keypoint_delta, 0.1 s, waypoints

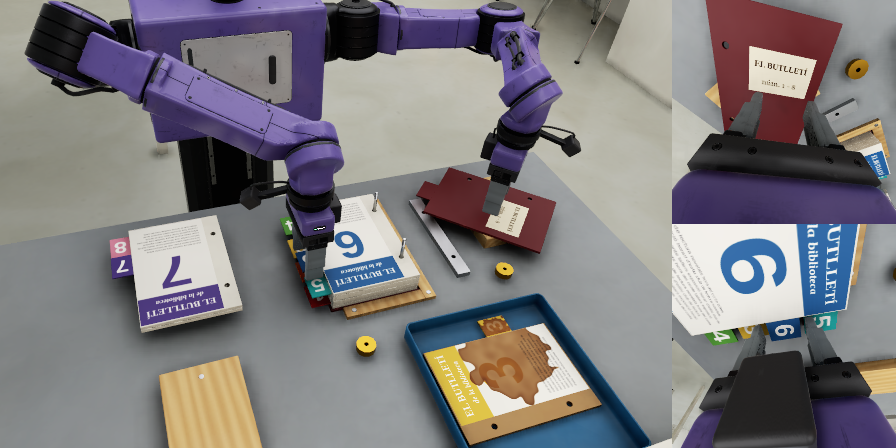R -6 678 650, 0 100 0, 33 0 -94, 58. L 326 651 792, 0 100 0, -44 0 -90, 58. Base. Camera 726, 4 68 73, 100 -6 0

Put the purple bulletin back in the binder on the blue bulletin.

R496481500501500499501500499 L499499500 B500500500
